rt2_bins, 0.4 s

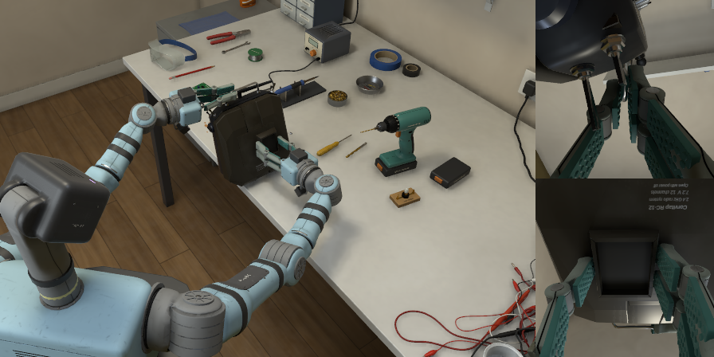R 671 -226 111, 69 72 -8, -72 69 1, 56. L 691 -111 248, 65 -76 -4, 75 64 17, 5. Camera -432 -417 1043, 72 13 -68, 18 -98 0

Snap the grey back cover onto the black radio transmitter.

0 126 126 130 128 128 128 156 128 129 128 128 128 128 255
